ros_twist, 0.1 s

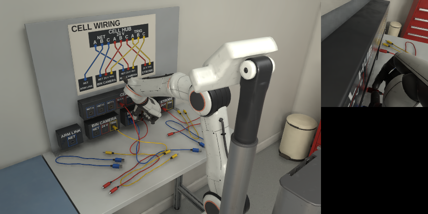R 693 -100 48, 44 13 -89, -6 -98 -18, 0, tips 21 53 154, 26 79 157, 9 65 88, -14 62 79, -31 60 72. Base. Camera -317 573 772, 69 -55 -47, -62 -79 1

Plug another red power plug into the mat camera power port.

twist: {linear: {x: -0.009, y: 0.000, z: 0.003}, angular: {x: 0.00, y: 0.00, z: 0.00}}
gripper: {position: 0.000}
thumb: {thumb_x: -0.015, thumb_y: -0.061, thumb_z: 0.026}
index: {index_x: -0.010, index_y: 0.064, index_z: 0.030}
middle: {middle_x: 0.000, middle_y: 0.000, middle_z: 0.000}
ring: {ring_x: 0.000, ring_y: 0.000, ring_z: 0.000}
little: {little_x: 0.000, little_y: 0.000, little_z: 0.000}
cmd_vel: {linear: {x: 0.000, y: 0.000}, angular: {z: 0.00}}
